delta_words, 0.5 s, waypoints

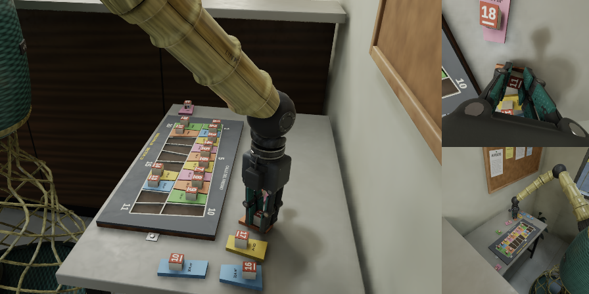R 91 511 621, -1 100 0, 78 0 -63, 23. Base. Camera 541, 1 49 87, 100 -1 0

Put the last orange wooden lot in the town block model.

R left 28 up 48 away 4 cw 17 close 23 B500500500
